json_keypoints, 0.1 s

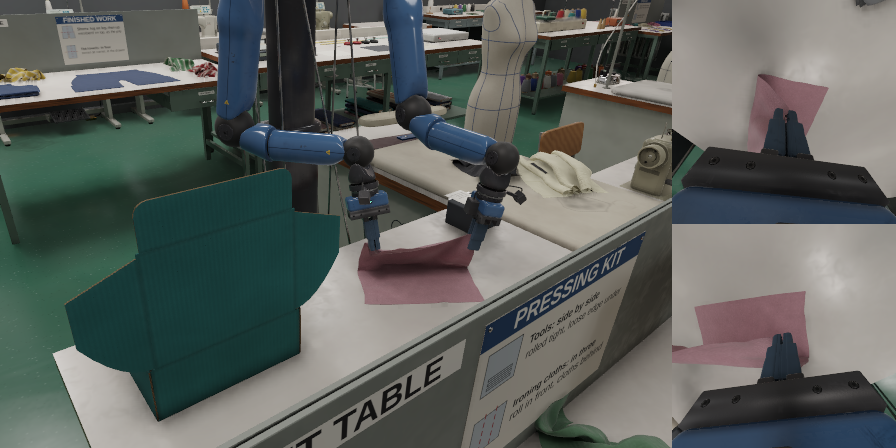R 364 -66 117, 33 2 -94, -44 -88 -17, 2. L 485 152 108, -5 -17 -98, 87 -50 5, 6. Base. Camera 1165 -781 724, -71 53 -46, 59 81 3
{"right": {"points": [324.4, -68.0, 229.9, 368.8, -56.2, 118.6, 359.3, -75.4, 114.9]}, "left": {"points": [490.3, 172.5, 226.3, 496.2, 145.3, 108.8, 473.4, 158.3, 107.6]}, "base": [0.0, 0.0, 0.000]}

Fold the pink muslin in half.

{"right": {"points": [330.4, -71.1, 229.2, 374.3, -57.5, 117.6, 363.2, -79.6, 113.4]}, "left": {"points": [495.0, 169.8, 226.0, 499.6, 143.5, 108.4, 477.8, 155.9, 107.4]}, "base": [-0.1, 0.2, 0.000]}
